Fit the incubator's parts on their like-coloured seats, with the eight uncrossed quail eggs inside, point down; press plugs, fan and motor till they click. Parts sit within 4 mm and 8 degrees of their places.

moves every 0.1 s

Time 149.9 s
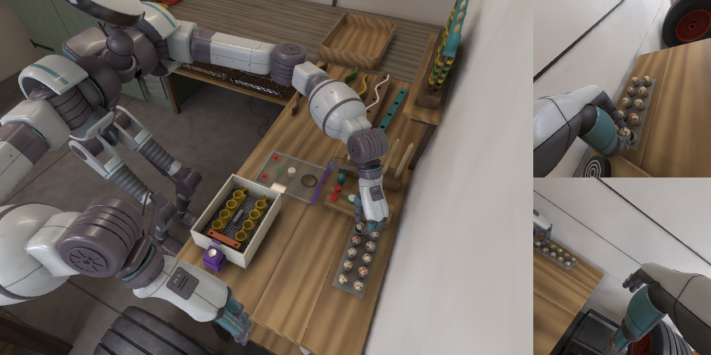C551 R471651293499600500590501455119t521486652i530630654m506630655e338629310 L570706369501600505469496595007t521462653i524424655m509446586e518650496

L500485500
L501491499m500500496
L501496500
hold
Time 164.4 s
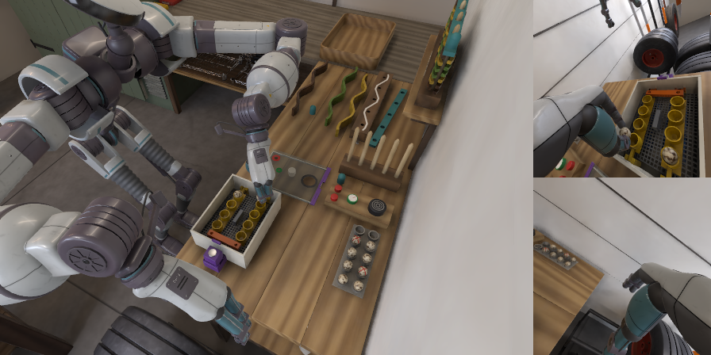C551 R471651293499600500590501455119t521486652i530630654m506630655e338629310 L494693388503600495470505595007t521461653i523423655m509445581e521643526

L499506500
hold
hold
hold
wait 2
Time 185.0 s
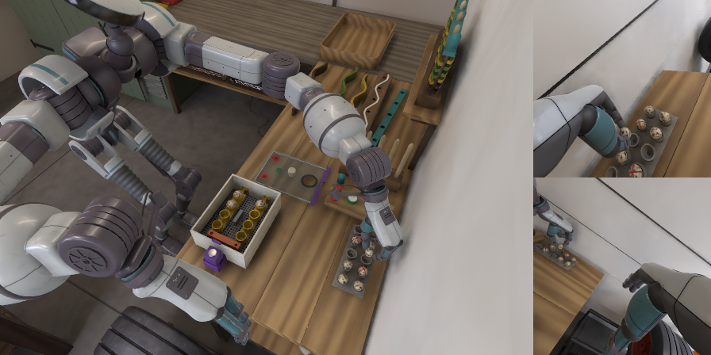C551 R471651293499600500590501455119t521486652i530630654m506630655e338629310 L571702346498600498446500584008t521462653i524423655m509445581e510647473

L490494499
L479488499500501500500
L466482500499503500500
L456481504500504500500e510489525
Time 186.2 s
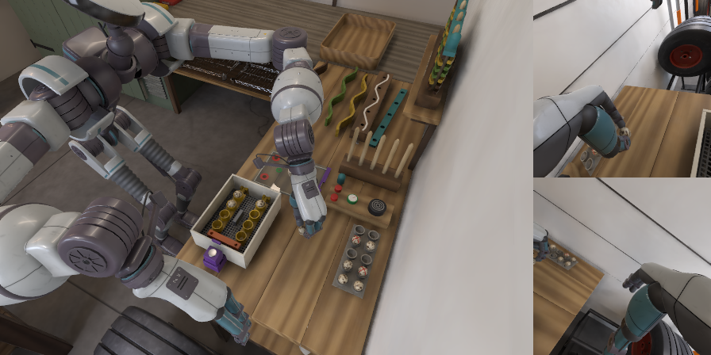C551 R471651293499600500590501455119t521486652i530630654m506630655e338629310 L521687356500600497457502590008t521462653i524423655m509445581e518637497

L448492517500505500500e502493512
L448496518500505501500e502496511
L447500518501505501500e502498510
L449504518501505500500e501500506
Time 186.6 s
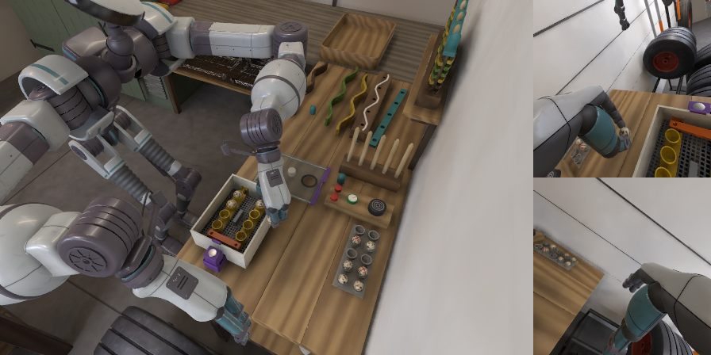C551 R471651293499600500590501455119t521486652i530630654m506630655e338629310 L499685363501600497463503593008t521462653i524423655m509445581e519635502

L456512515501505500500e501505505
L465519512501505500500e501510503
L479520507e501510502
L490517503500502501500
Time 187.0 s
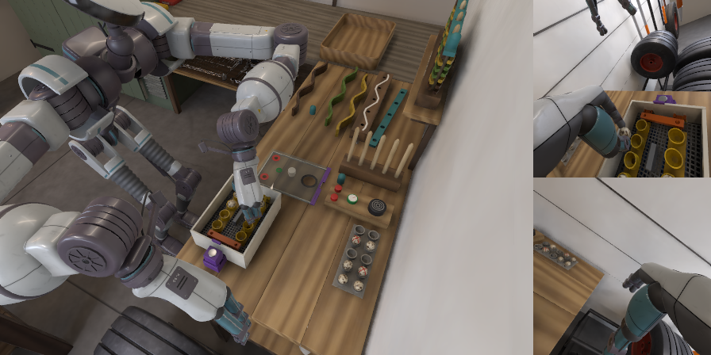C551 R471651293499600500590501455119t521486652i530630654m506630655e338629310 L485691369502600497469503595008t521462653i524423655m509445581e520638503

L497510501
L499507501
hold
hold
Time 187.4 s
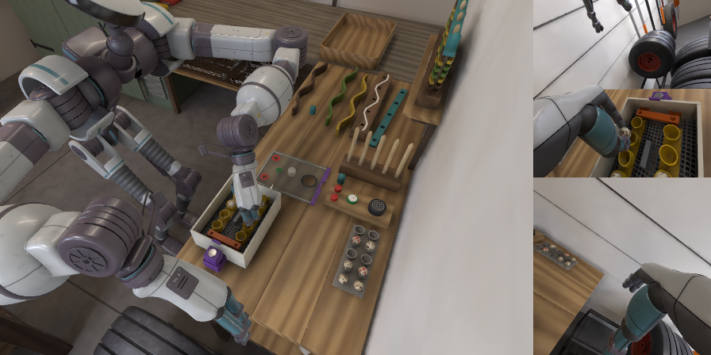C551 R471651293499600500590501455119t521486652i530630654m506630655e338629310 L484694369501600497470503595008t521462653i524423655m509445581e520640504

L500500499
hold
hold
hold
L500504500500501499500
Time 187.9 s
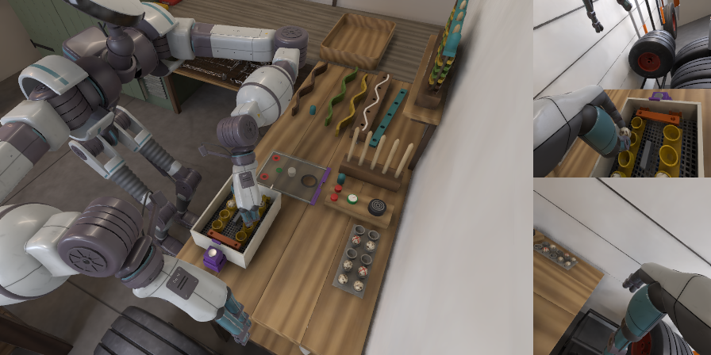C551 R471651293499600500590501455119t521486652i530630654m506630655e338629310 L484694369501600497470503595008t521462653i524423655m509445581e520640504

L500507500
L499509500500500499500
L500509500
L500509500
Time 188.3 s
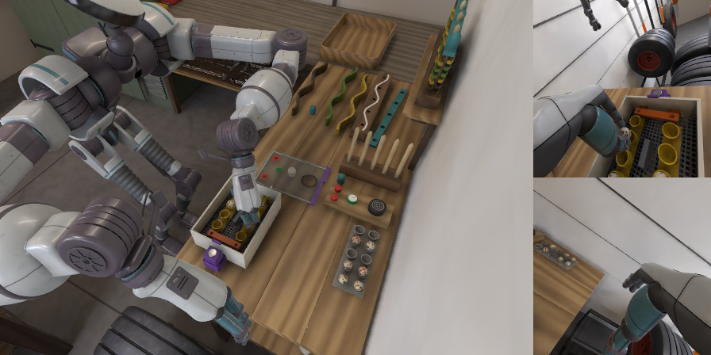C551 R471651293499600500590501455119t521486652i530630654m506630655e338629310 L484697369502600497470503595008t521462653i524423655m509445581e520642503

L500509500
L500509500
L500509500t501495499i501505499
L500506500t500498500i500502500e500501501
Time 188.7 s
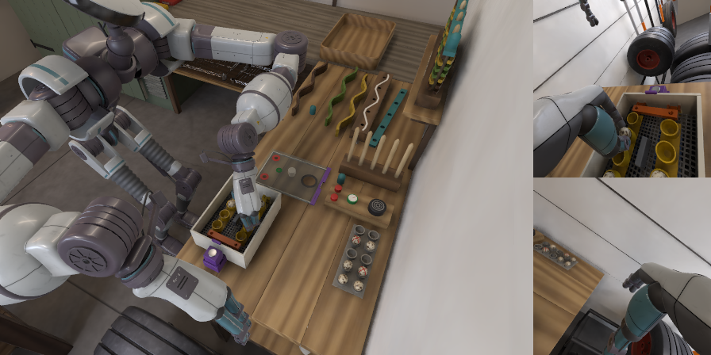C551 R471651293499600500590501455119t521486652i530630654m506630655e338629310 L484701369502600497470503595008t521462653i524423655m509445581e519645503

Lt500501500i500499500e500498500
hold
Lt500501500i500499500
Lt500501500i500499500
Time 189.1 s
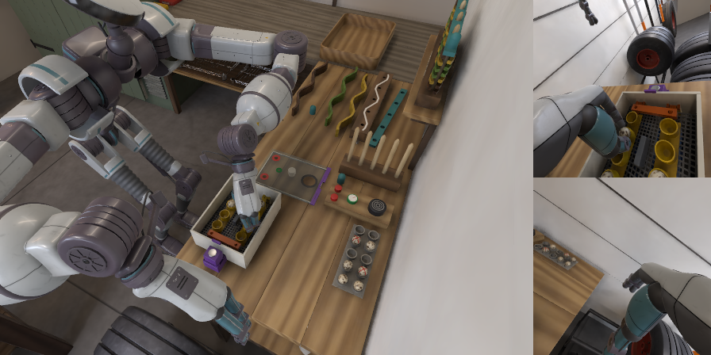C551 R471651293499600500590501455119t521486652i530630654m506630655e338629310 L484702369502600497470503595010t521464653i523422655m509445581e519644503

Lt500503500i499497500
hold
Li499497500m500500503
Li500498500m500499505
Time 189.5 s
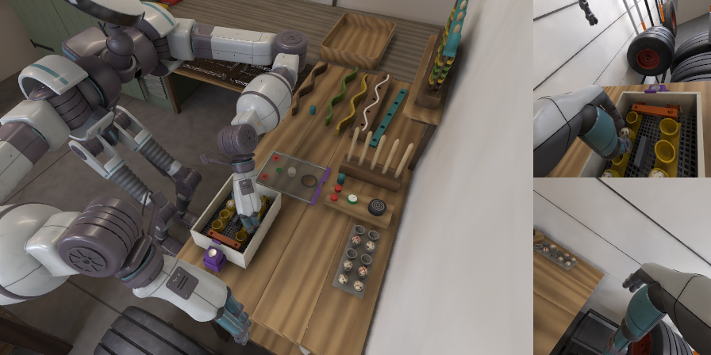C551 R471651293499600500590501455119t521486652i530630654m506630655e338629310 L484702369502600497470503595014t521466653i523419655m509445582e519644503

Lm500499506
Lm500499505
hold
Lm500500503
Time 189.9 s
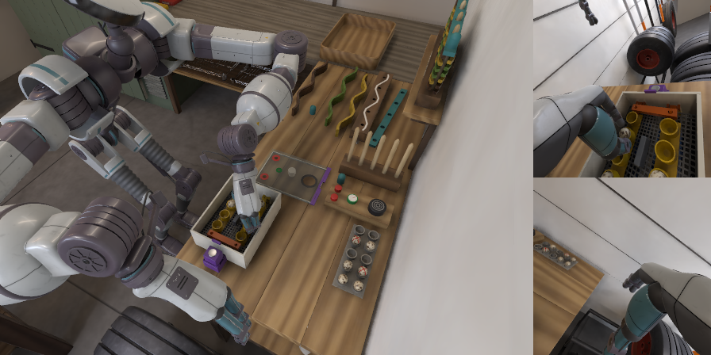C551 R471651293499600500590501455119t521486652i530630654m506630655e338629310 L484702369502600497470503595015t521466653i523417655m509444589e519644503

hold
hold
Lm499501502
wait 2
L503489499t500503500i499497500m500501501
L508477497
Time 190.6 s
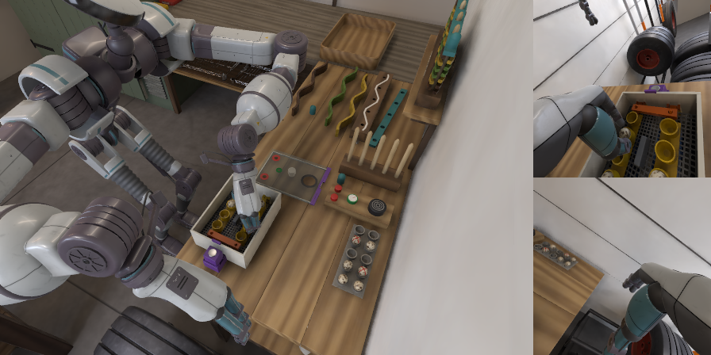C551 R471651293499600500590501455119t521486652i530630654m506630655e338629310 L484701369502600497470503595015t521467653i523417655m508445592e519644503

L523470495
L537473493e501483505
L549480492e501486505
L554486491501500500500e500491501
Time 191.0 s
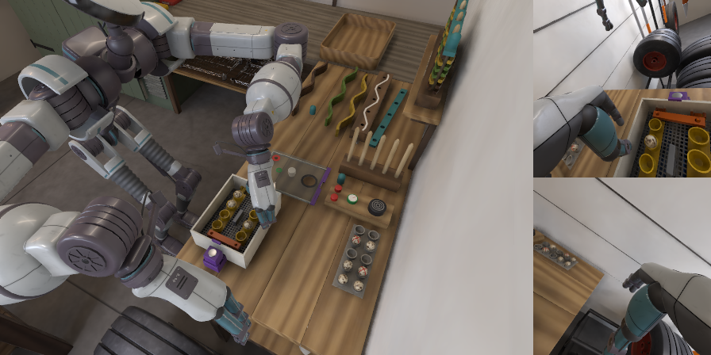C551 R471651293499600500590501455119t521486652i530630654m506630655e338629310 L497689366502600497470503595019t521469653i522415655m508446593e520637505

L557493492e500499500
L558495492500499500500e500500499
L557501493500499500500e500504497
L557502492e499504493
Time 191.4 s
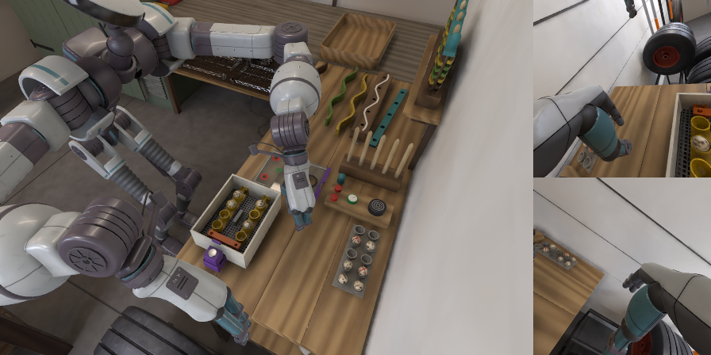C551 R471651293499600500590501455119t521486652i530630654m506630655e338629310 L518687363501600499470502595019t521469653i522415655m508446593e520637504

L557503492e498505489
L557503492e498506485
L557506493e497507484
L557508492500500500500e495509480
